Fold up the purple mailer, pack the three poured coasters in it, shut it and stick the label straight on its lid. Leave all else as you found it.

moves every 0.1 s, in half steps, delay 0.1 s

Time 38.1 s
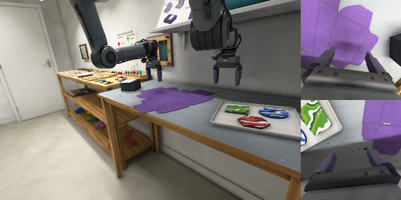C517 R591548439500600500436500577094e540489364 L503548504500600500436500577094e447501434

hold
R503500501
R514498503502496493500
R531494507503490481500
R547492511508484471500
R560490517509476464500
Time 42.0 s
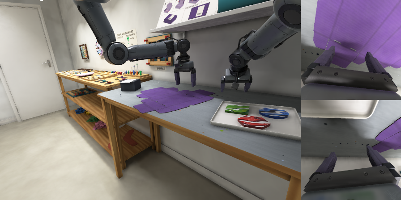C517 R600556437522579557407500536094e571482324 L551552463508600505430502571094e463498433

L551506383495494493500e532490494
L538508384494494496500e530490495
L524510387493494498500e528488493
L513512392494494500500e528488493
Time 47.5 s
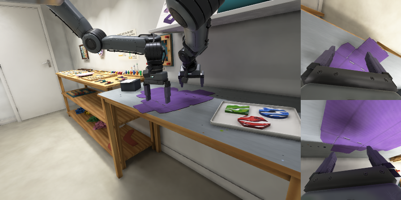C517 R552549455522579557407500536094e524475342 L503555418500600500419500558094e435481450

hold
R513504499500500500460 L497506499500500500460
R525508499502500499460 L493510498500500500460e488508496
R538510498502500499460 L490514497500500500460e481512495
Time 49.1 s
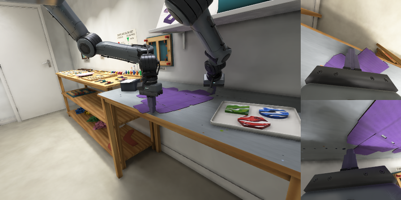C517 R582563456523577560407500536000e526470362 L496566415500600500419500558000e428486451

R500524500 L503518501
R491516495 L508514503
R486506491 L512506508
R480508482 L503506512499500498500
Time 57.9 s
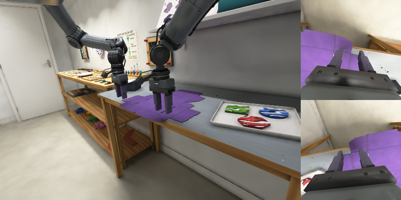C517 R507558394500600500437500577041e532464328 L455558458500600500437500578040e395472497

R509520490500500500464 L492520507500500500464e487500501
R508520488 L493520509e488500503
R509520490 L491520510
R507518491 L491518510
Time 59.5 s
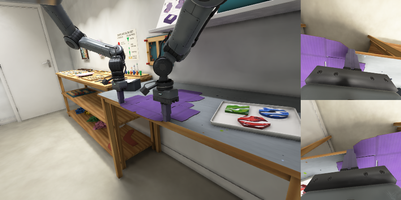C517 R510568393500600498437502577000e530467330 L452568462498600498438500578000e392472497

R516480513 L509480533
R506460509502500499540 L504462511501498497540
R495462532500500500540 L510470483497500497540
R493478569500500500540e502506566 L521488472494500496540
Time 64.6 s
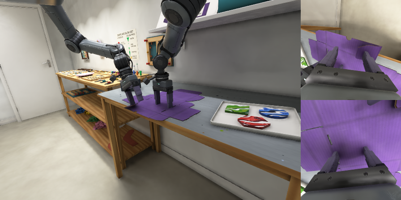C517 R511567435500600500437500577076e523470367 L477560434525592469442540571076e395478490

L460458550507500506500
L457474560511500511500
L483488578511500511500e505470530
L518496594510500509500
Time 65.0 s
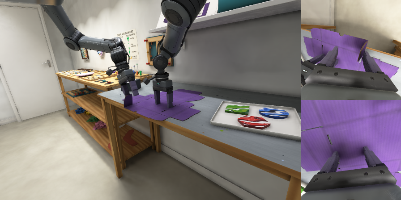C517 R511567435500600500437500577076e523470367 L470553443520595475440532573076e391474496

L536500602510500509500
L539502599510500509500
L541506598509500507500
L547512591509500507500
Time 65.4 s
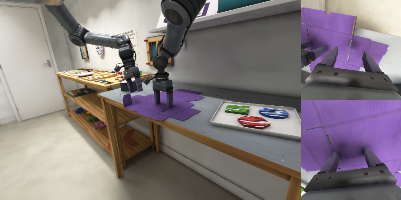C517 R511567435500600500437500577076e523470367 L478553467514598483438522576076e401467501

L556524581510500509500
L563536568510500509500
L556550544511500506500
L544554524509500505500
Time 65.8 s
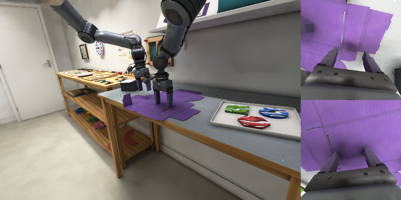C517 R511567435500600500437500577076e523470367 L489558482508599489437514577076e414466498

L524544506506500504500
L512526497
L505514491
L508504488
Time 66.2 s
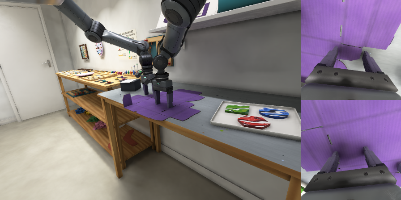C517 R511567435500600500437500577076e523470367 L495567485505600493437509577076e425467492

L509502486
L506498489
L502488493494500496500
L503476492491500493500e480492521
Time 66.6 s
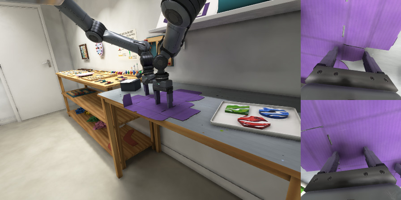C517 R511567435500600500437500577076e523470367 L496567483504600494437507577077e426467490

L506464489484502487500
L510456483478502483500
L516450476475500480500
L524448467474500478500
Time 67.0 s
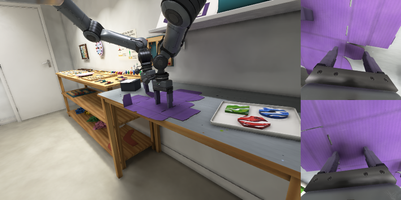C517 R511567435500600500437500578076e524470367 L497560483512598485438520576077e420465496

L531454458473500476500
L536466449472502477500
L539484446477502481500
L539504446483502485500
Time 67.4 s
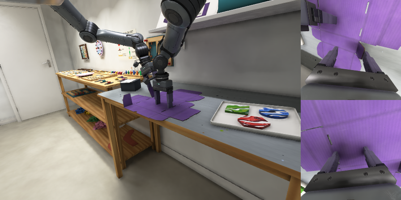C517 R511567435500600500437500578076e524470367 L502549477526591468442541570077e414465498

L533524453
L523540465495500498500
L522536470501500502500
L515540479509500505500
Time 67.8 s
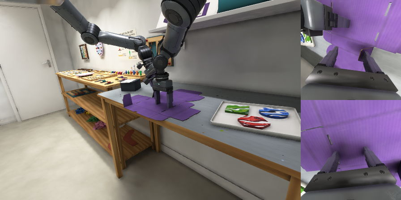C517 R511567435500600500437500578076e523471367 L510552467531587462445549567076e418469493

L511544485513500510500
L505538491513500512500
L492498507510500509500
L477460528506500504500e479484534
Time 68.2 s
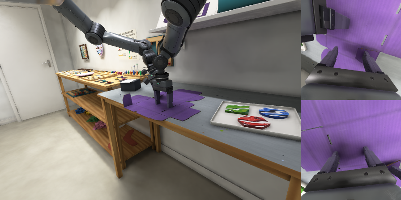C517 R511567435500600500437500578076e523470367 L513560463524592470442539571076e426469488

L460458550507500506500e466478546
L448474553510500509500
L433490526513500510500
L420500499510500509500
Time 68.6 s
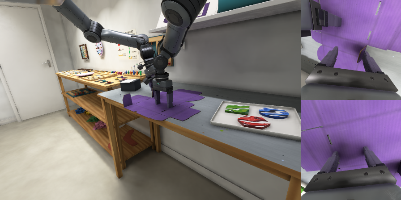C517 R511567435500600500437500578076e523471367 L503553473520595476440531574076e418466496

L413512491510500509500
L412518505510500509500
L416522516510500509500
L418524526510500509500
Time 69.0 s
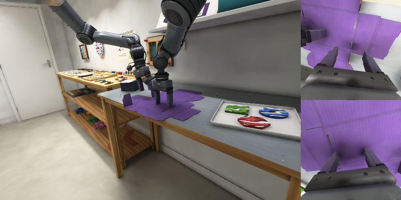C517 R511567435500600500437500578076e523471367 L485555473513598484438521576076e404468500

L424528536509500507500
L431532544507500508500
L450532537507500508500
L469530525507500506500e493496503
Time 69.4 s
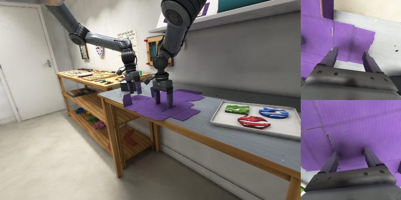C517 R511567435500600500437500578076e524470367 L469562481508599491437512577076e395467502

L485520512
L496510506
L498504501
hold
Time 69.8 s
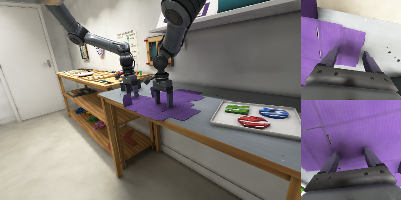C517 R511567435500600500437500578076e523470367 L467566483506600493437509577076e395467502

hold
hold
L500510496
L505516490
L507512486501500502500
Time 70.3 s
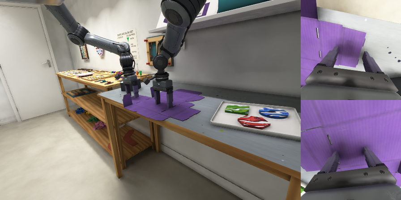C517 R511567435500600500437500578076e523470367 L467567482506600493437509577076e396468501

L511506485
L513504484
L510500487
L505490491493500494500
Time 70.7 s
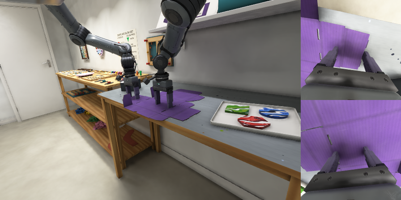C517 R511567435500600500437500578076e523470367 L468567481504600495436507577077e398469500

L505476491490500491500
L508466488487502488500
L512460482481502484500
L520452475475500480500
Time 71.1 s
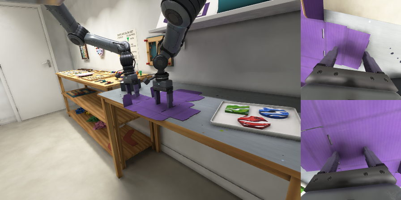C517 R511567435500600500437500578076e523470367 L468563481508599490437513576078e395467502

L527450466474500478500
L534458456474500478500
L542470449474502478500
L544488444480502482500
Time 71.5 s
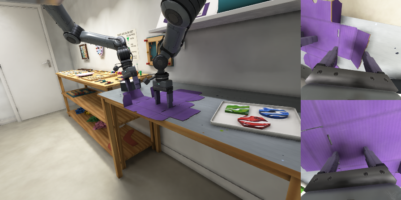C517 R511567435500600500437500577076e524470367 L472553477520595475439532572078e388465504

L541506447487502488500
L534528456497502497500
L520540475509500507500e543518483
L490524508516500513500e528500500
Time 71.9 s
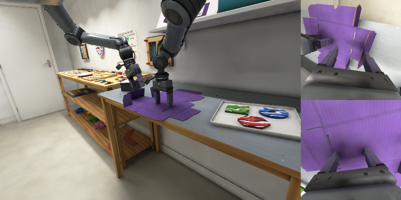C517 R511567435500600500437500577076e523470367 L480553466525592469441540571076e394469501

L460508546519500514500e499484513
L444518565513500512500
L450536558510502509500
L476552527510502509500
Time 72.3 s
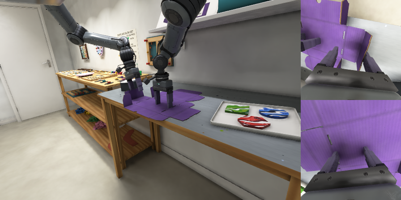C517 R511567435500600500437500577076e523470367 L474556474517596479438527574076e393466503

L507556491512500508500
L527538466509500507500
L530514460506500504500
L531508460
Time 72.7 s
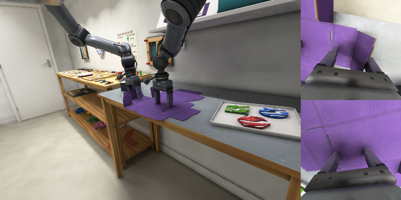C517 R511567435500600500437500577076e523470367 L473566475510599487437516576076e398470499

L524504469
L518500476
L508496488493500494500
L505484491491500493500
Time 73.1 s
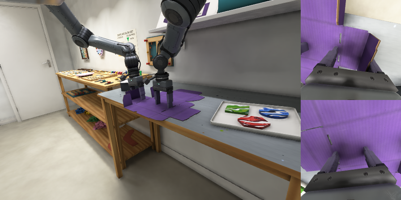C517 R511567435500600500437500577076e523470367 L477566470509599489437514576077e404472496

L507472491488500492500
L510464487485500489500
L512456482481500484500
L519450473477500479500e466488518
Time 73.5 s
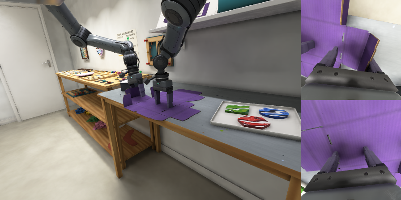C517 R511567435500600500437500577076e524470367 L478562470514598483437522575078e400470498

L525450466474502478500
L533456459477502479500
L539468452480500482500
L541482447483500485500
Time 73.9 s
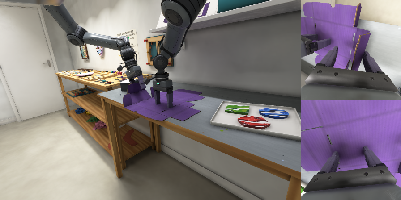C517 R511567435500600500437500577076e524470367 L481551466525592469441539571078e394468501

L537498453487502488500
L506516489493502494500
L469522531500500500500
L446520560504500505500
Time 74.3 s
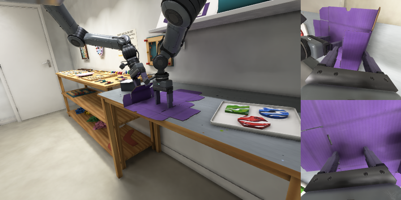C517 R511567435500600500437500577076e523471367 L485548460530589464443546568076e393469501

R497512493 L453506555507502506500
R491486471503500501500 L475464534509500507500
R482460445504500505500e530490434 L500430506510500509500
R486464420506500504500e532488412 L526428479514500514500
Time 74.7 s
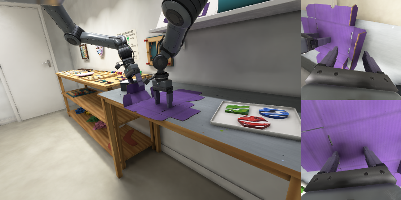C517 R509565431499600501437499577076e527470360 L477545470525592470441539571076e391465504

R489484407506500504500 L545442472523500519500e607474505
R485500396504498505500 L553468460526500522500e643460497
R485506403504498505500 L560492455528500521500e658452481
R488516425503500503500 L556518456526500522500e655458456
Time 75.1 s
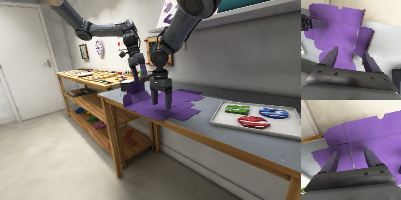C517 R506562411496600505436494577076e531468338 L487536462512598485437519575076e418457503

R491524450503500503500 L547540462525500520500e631476435
R495520476 L531564475516500513500e578506437
R496510491 L517584483e530528451
R496504501 L504594494e508534465
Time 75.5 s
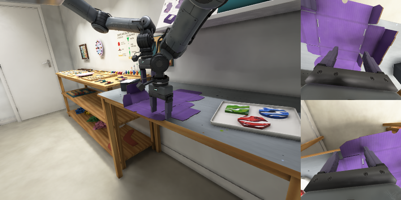C517 R504565401495600507436491577076e530467331 L496544455500600499436500577076e436455493

R498502501 L501592497
L501574497
L499556498
L500542500
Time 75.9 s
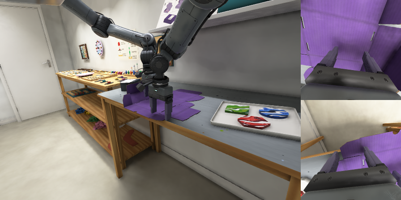C517 R504566401494600507436491577076e530467331 L497564454499600500436500577076e438463484

L500532500
L499520498
hold
hold
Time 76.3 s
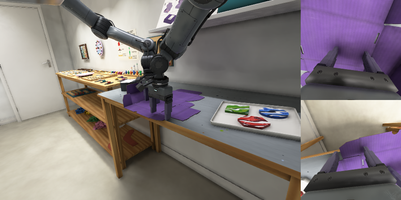C517 R504566402494600507436491577076e530467331 L497567455500600500436500577076e438464483

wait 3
R503498497
hold
R503500497
hold
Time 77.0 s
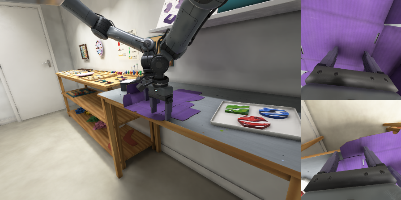C517 R504566402494600507436491577076e530467330 L497567455500600500436500577076e437464483

hold
R498506501
R495512504
R490510508
R490504508
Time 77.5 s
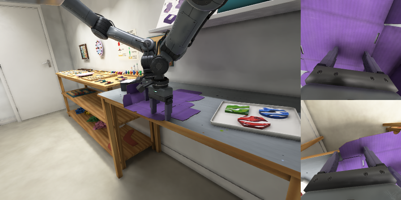C517 R504567402494600507436491577076e529468331 L497567455500600500436500577076e438464483

R490500508
R492498507
R495486504506500504500
R493474505509500507500
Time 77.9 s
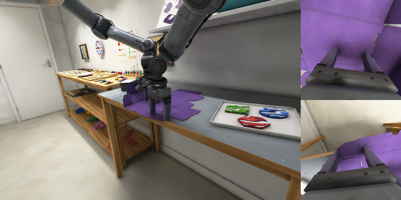C517 R503567403495600506436492577077e529468332 L497567455500600500436500577076e437464483

R490462508513500512500
R488456513520500518500
R480450521525500520500
R479450523526500522500 L497520499
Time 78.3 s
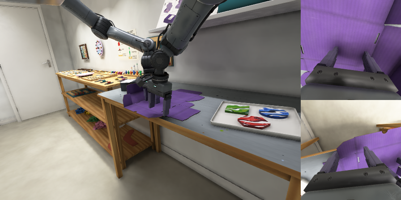C517 R501560405487598515437480575076e531465327 L497567455500600500436500577077e437464483

R475454529526500522500
R471464535525500520500
R465480537519500516500
R467494537513500510500e495512515
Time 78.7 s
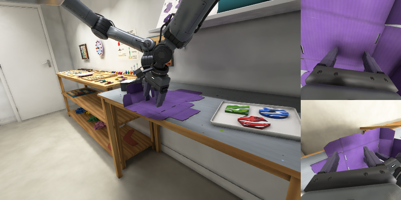C517 R495550413471589535443455568076e530463319 L497567455500600500436500577077e438464483

R469510536507500506500
R474522532501500502500
R477534524494500496500
R481542518491500493500
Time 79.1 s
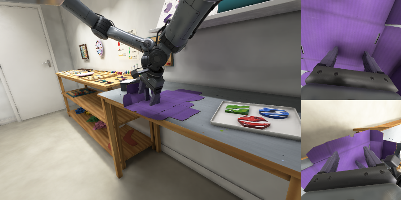C517 R488553420468587538445451567076e528468326 L497567455500600500436500577077e438464483

R488544513487500488500
R494536507486500486500
R507498491490500491500
R523462472
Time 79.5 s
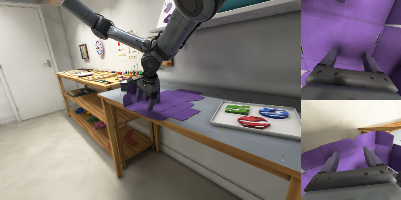C517 R486560423475592531441460570076e526472334 L497567455500600500436500577077e438464483

R541456452493500494500
R553472445488500492500e528464474
R574488471487500490500e527468498
R595498501490500491500
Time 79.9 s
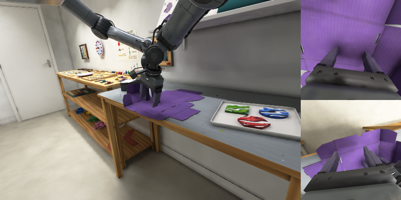C517 R494553415479595525440468573076e530466328 L497567455500600500436500577077e438464483

R604500517491500493500
R605502516488500492500
R601506522490500491500
R598512530490500491500
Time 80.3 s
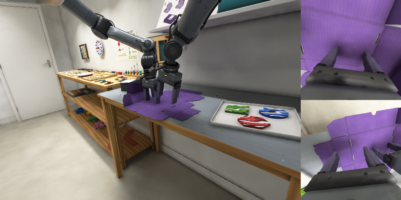C517 R516553416485597517438477575076e535462334 L497567455500600500436500577077e438464483

R589524540490500491500
R577536549491500493500
R553548548491500493500e488504589
R533554539493500492500e482506580
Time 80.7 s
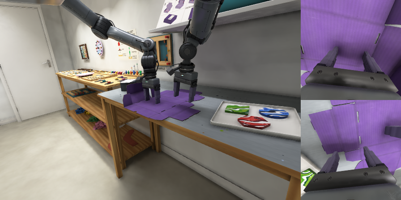C517 R537559427491599510437487576076e535462355 L497567455500600500436500577077e438464483

R511544523
R499526509
R492512507499500498500
R489504511
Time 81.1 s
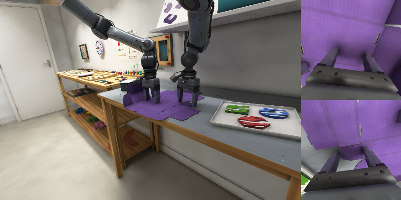C517 R539567432494600507436491576076e532463363 L497567455500600500436500577077e438464483

R489500511
R493498505
R494486502506500504500
R493474505509500507500
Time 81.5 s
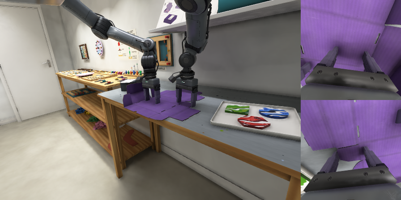C517 R538567433495600506436492577077e531463364 L497567455500600500436500577077e438464483

R490464508513500512500
R487456511519500516500
R479450519525500520500
R474450527526500522500
